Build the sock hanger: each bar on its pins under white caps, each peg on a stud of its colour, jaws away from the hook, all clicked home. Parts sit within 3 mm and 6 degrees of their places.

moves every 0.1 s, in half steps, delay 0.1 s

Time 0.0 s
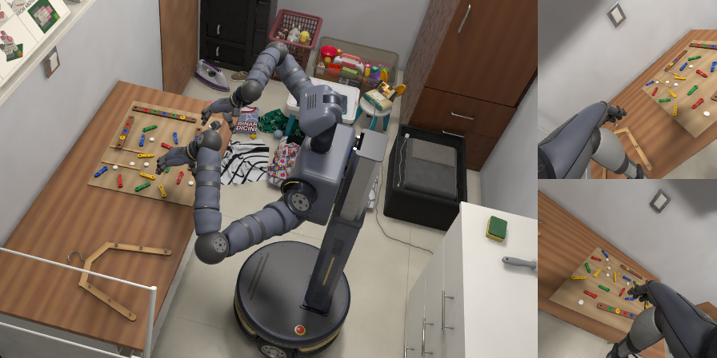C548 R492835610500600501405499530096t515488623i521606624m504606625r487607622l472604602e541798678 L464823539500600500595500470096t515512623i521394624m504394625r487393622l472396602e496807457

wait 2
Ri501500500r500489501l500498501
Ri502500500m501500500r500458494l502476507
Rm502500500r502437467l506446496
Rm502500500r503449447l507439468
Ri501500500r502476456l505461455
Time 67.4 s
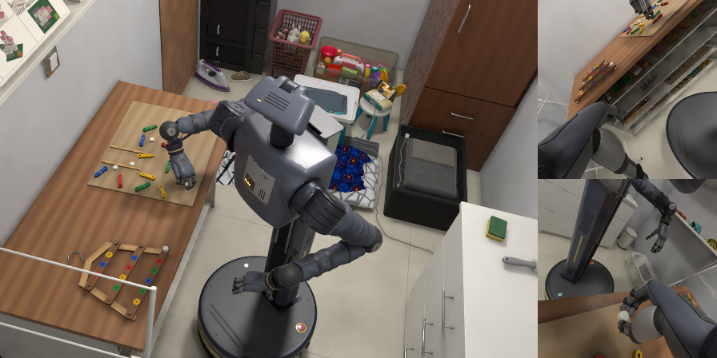C548 R464887577500600500557500418012t515534624i524562625m506560625r490541557l479540552e514836631 L533896476500600500594500466096t515512623i521394624m504394625r487393622l472396602e622847503

R472500393498512499500e440556464
R474500393498512499500e438554459
R474498393498512499500e438552453
R473498395500512500500r500501499l500501499e437550444
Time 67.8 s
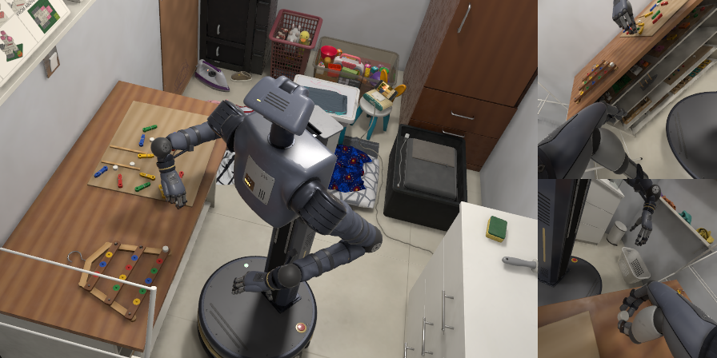C548 R458887553500600500549500413012t515534624i524562625m506560625r490542556l478541551e500848622 L533896476500600500594500466096t515512623i521394624m504394625r487393622l472396602e622847503

R473500395500512500500e440550435
R474500393498512499500e445548428
R474500393498510499500e449544421
R473500395497510501500e453538416
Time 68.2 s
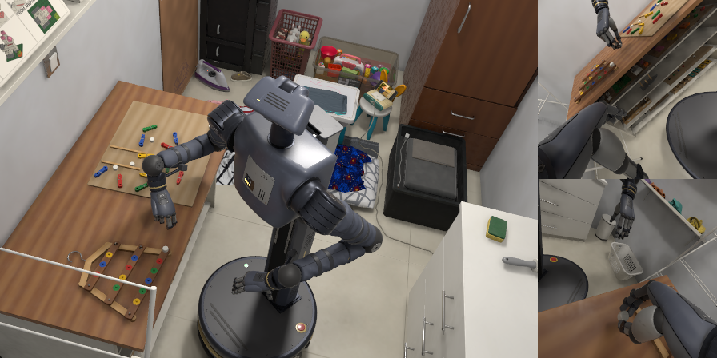C548 R453887529500600500541500409012t515534624i524562625m506560625r490543556l478542550e487858606 L533896476500600500594500466096t515512623i521394624m504394625r487393622l472396602e622847503

R473500395499512502500e458532413
R473500395500512500500e462526408
R474498393498512499500e465520407
R474500393497512501500e468514409
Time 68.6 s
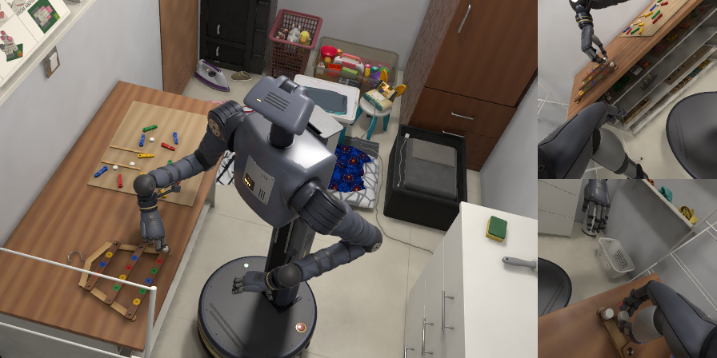C548 R447887506500600500533500406012t515534624i524562625m506560625r490543556l478542550e478864585 L533896476500600500594500466096t515512623i521394624m504394625r487393622l472396602e622847503

R473500395499512502500e473510408
R473498395500512500500e475502407
R474498393498510499500e462492419
R473500395497510501500e452482430
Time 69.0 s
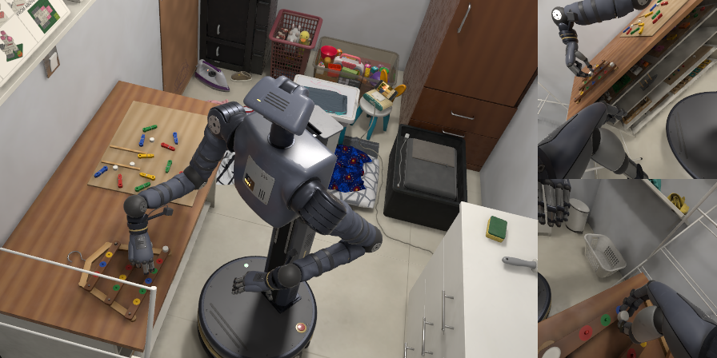C548 R441886482501600500525500403012t515534624i524562625m506560625r490543556l478542550e471864565 L533896476500600500594500466096t515512623i521394624m504394625r487393622l472396602e622847503

R473500395497512501500e443472440
R475500396498512499500e437462444
R476508405500512500500e437458449
R478516418499510502500i498492497m500494498e448460454
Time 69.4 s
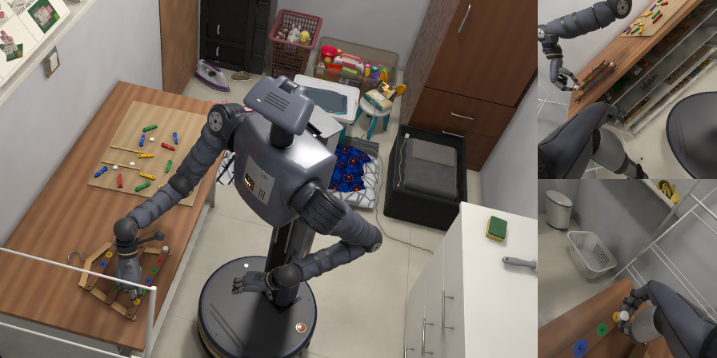C548 R436887459500600500517500401012t515534624i524562625m506560625r490543556l478542550e457856551 L533896476500600500594500466096t515512623i521394624m504394625r487393622l472396602e622847503

R485524450497506501500e473476474
R494526481
R498518499
hold
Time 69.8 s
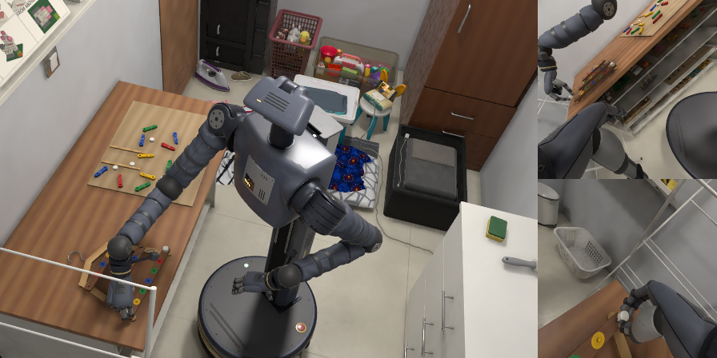C548 R433892449500600500513500401012t515534624i523562625m506561625r490543556l478542550e454853547 L533896476500600500594500466096t515512623i521394624m504394625r487393622l472396602e622847503

hold
hold
R499502502
R499506504501498498500
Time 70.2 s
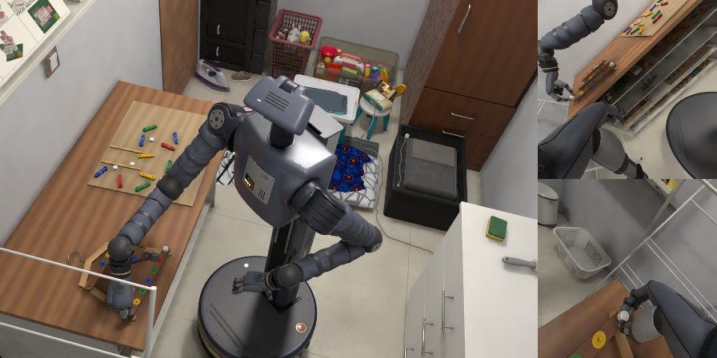C548 R433892450500600500513500401012t515534624i523562625m506561625r490543556l478542550e454853547 L533896476500600500594500466096t515512623i521394624m504394625r487393622l472396602e622847503

R499508504
R499510502
R499514502
R502512501
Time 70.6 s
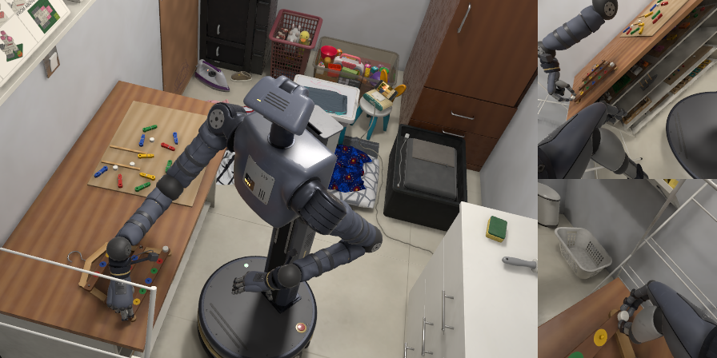C548 R433894450500600500514500401012t515534624i523562625m506561625r490543556l478542550e455853547 L533896476500600500594500466096t515512623i521394624m504394625r487393622l472396602e622847503

hold
R500502500
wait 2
Rt500507498i500496499m500497499
R500500500t500501500i500500501m500499500
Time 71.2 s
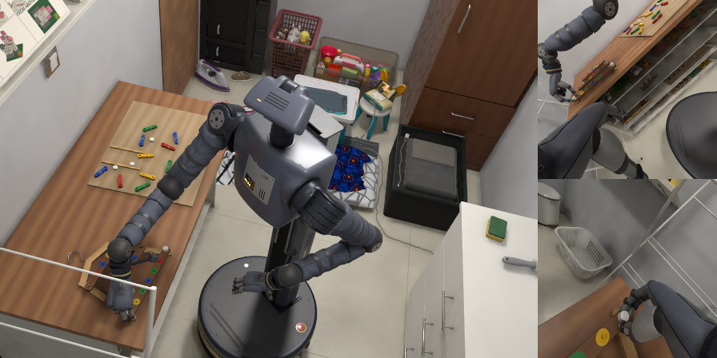C548 R433895450500600500514500401012t515534624i523562625m506561625r490543556l478542550e455854547 L533896476500600500594500466096t515512623i521394624m504394625r487393622l472396602e622847503

Rt500499500i500502500m500502500
R500498500t500497500i499503500m500503500
R500486500t500497500i500504500m500504500
R500472506t500491500i500508500m500508500r500499502l500499501
